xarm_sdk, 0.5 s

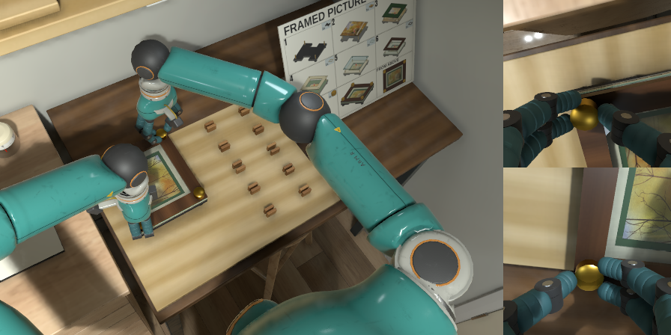R 641 -60 872, 0 1 -100, -17 99 0, 17, tips 0 -17 145, 12 17 147, -12 16 146. L 467 77 869, 1 1 -100, 96 -27 1, 15, tips 0 17 145, 12 -13 146, -12 -18 146. Base. Camera 107 139 1728, 36 -33 -87, -54 -83 10
right.set_servo_cartesian([641.1, -60.0, 872.1, 179.7, 0.1, -170.1])
right.set_gripper_position(112)
right.move_thumb(0.0, -17.2, 145.1)
right.move_index(11.5, 16.9, 146.7)
right.move_middle(-11.5, 16.0, 145.6)
left.set_servo_cartesian([467.1, 77.4, 869.2, 179.7, -0.9, 74.6])
left.set_gripper_position(102)
left.move_thumb(0.0, 16.8, 144.8)
left.move_index(11.5, -13.0, 145.6)
left.move_middle(-11.5, -17.9, 146.3)
base.move(0.0, 0.0, 0.0)

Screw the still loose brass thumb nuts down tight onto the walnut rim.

right.set_servo_cartesian([639.7, -61.7, 872.0, 180.0, -0.3, -237.9])
right.set_gripper_position(5)
right.move_thumb(0.0, -7.2, 142.1)
right.move_index(11.5, 7.9, 143.7)
right.move_middle(-11.5, 11.2, 144.7)
left.set_servo_cartesian([466.0, 74.3, 869.1, 180.7, -0.5, 6.6])
left.set_gripper_position(3)
left.move_thumb(0.0, 7.1, 140.8)
left.move_index(11.5, -9.1, 143.6)
left.move_middle(-11.5, -9.9, 143.2)
